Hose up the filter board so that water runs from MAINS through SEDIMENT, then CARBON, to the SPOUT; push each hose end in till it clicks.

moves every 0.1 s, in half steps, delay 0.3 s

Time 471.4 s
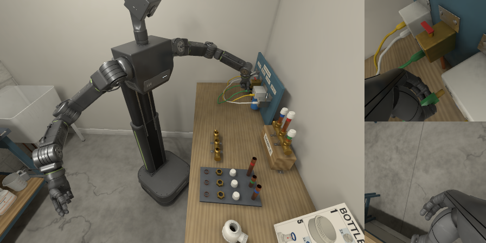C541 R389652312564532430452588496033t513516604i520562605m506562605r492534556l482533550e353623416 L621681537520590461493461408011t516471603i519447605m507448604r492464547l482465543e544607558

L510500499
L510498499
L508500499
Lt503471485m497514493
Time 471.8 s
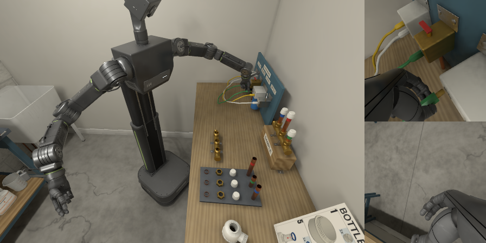C541 R389651312564532430452588496033t513516604i520562605m506562605r492534556l482533550e353623416 L622681537520590461493461408011t516471603i519447605m507448604r492464547l482465543e544608557

hold
hold
Li499514495m501512494
hold
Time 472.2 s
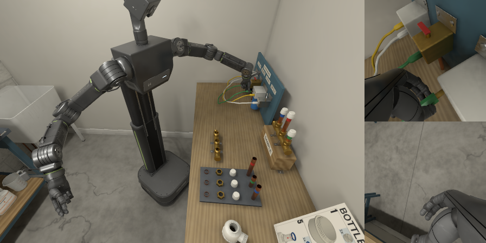C541 R388652312564532430452588496033t513516604i520562605m506562605r492534556l482533550e353623416 L623681537520590461493461408011t514471603i519446605m503448604r492464547l482465543e545609556

L498498500
L494496499
L491496497t504472485m500514493
L489494496
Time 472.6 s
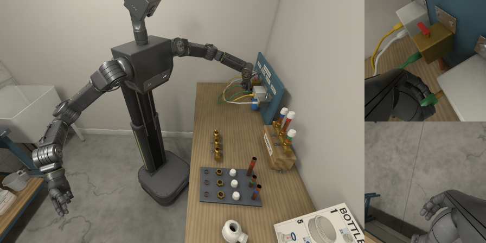C541 R389652312564532430452588496033t513516604i520562605m506562605r492534556l482533550e353623416 L623681537520590461493461408012t513471603i520446605m505447604r492464547l482465543e545609556

hold
hold
hold
hold
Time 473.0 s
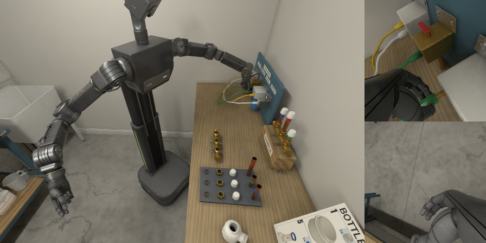C541 R389652312564532430452588496033t513516604i520562605m506562605r492534556l482533550e353623416 L622681536520590461493461408012t513471603i520447605m506447604r492464547l482465543e544608558

L498498500
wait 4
L502496500
L504496501
L508498501
L510500500
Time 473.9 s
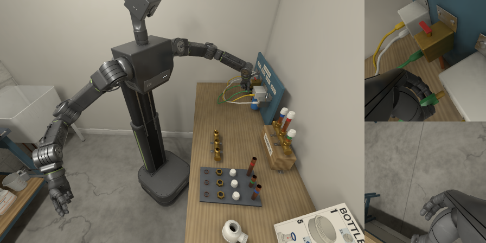C541 R389652312564532430452588496033t513516604i520562605m506562605r492534556l482533550e353623416 L621680536520590461493461408012t513471603i520447605m506447604r492464547l482465543e544607558

hold
hold
L500498500
Lt506471485i498513495m498516493
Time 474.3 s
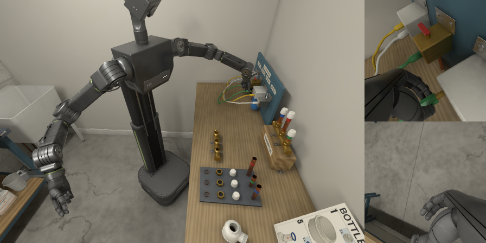C541 R389651312564532430452588496033t513516604i520562605m506562605r492534556l482533550e353623416 L623680536520590461493461408012t513471603i520447605m506447604r492464547l482465543e545609556

hold
hold
L500498500500498500500
L504498499500494502500
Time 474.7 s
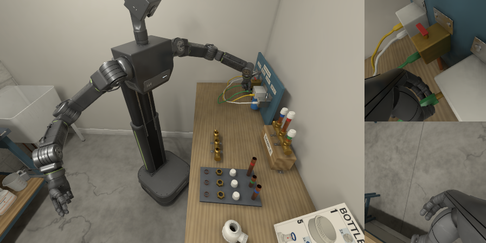C541 R389652312564532430452588496033t513516604i520562605m506562605r492534556l482533550e353623416 L623680536520590461493461408012t513471603i520447605m505447604r492464547l482465543e545609556

L510498499500492502500
L514498498
L514498498
hold
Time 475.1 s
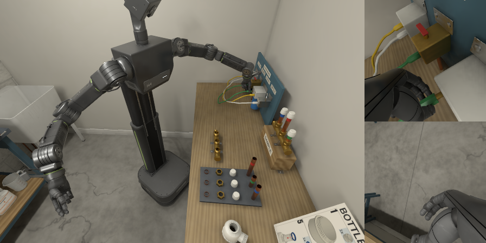C541 R389652312564532430452588496033t513516604i520562605m506562605r492534556l482533550e353623416 L623680536520590461495461408012t513471603i520447605m505447604r492464547l482465543e545609555

hold
L506500499
L506500499
L508500499
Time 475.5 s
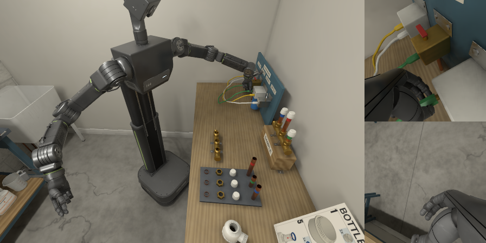C541 R389652312564532430452588496033t513516604i520562605m506562605r492534556l482533550e353623416 L625680535520590462497461408011t512471603i520447605m505447605r492464547l482465543e546611553

hold
hold
hold
L502500500
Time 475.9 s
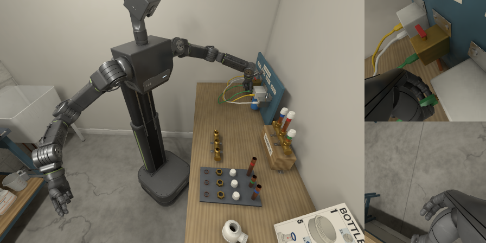C541 R388652312564532430452588496033t513516604i520562605m506562605r492534556l482533550e353623416 L625680535520590462497461408011t512471603i520447605m505446605r492464547l482465543e547611552

L500498500500502498500
L502500502499506496500
L502500502499510494500
L503500504497512494500
